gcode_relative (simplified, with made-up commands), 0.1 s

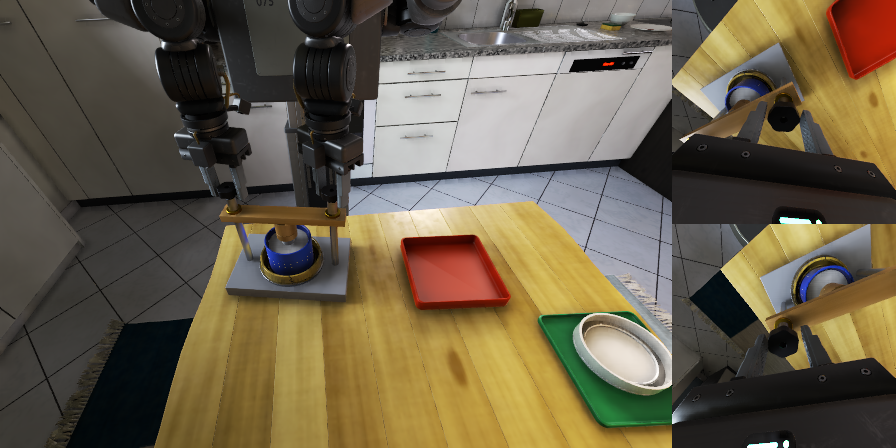R 402 -125 995, 0 0 -100, 23 97 0, 47. L 417 73 995, 0 0 -100, 69 72 0, 47. Base. Camera 871 103 1324, -75 -4 -66, -3 100 -3

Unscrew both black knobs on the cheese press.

T1 G91 G1 X0.9 Y-0.1 Z0.2 A-0.1 B0.0 C-12.4 S46.7
T2 G91 G1 X-0.4 Y-0.1 Z-0.1 A0.0 B-0.1 C-12.4 S46.7
